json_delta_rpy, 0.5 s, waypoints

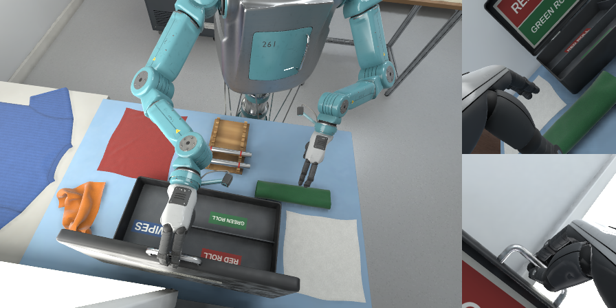R 718 -398 1191, 76 -30 -58, 54 -21 82, 0, tips 14 46 122, 20 52 124, 4 49 122. L 504 9 977, 19 -9 -98, -87 45 -21, 96, tips 15 12 123, 21 -105 125, 4 -106 125. Base. Camera 765 -314 1683, -45 12 -89, 19 98 3

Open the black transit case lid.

{"right": {"position": {"x": 42.6, "y": -17.1, "z": 2.8}, "rotation": {"roll": 0.0, "pitch": -0.2, "yaw": 0.1}, "thumb": {"thumb_x": 5.2, "thumb_y": 25.0, "thumb_z": -13.7}, "index": {"index_x": -0.5, "index_y": -20.8, "index_z": -10.9}, "middle": {"middle_x": 0.4, "middle_y": -5.7, "middle_z": -3.2}}, "left": {"position": {"x": -0.4, "y": 0.2, "z": 0.4}, "thumb": {"thumb_x": 0.0, "thumb_y": -0.4, "thumb_z": 0.5}, "index": {"index_x": 0.0, "index_y": -2.4, "index_z": -0.5}, "middle": {"middle_x": 0.1, "middle_y": -0.2, "middle_z": 0.0}}}
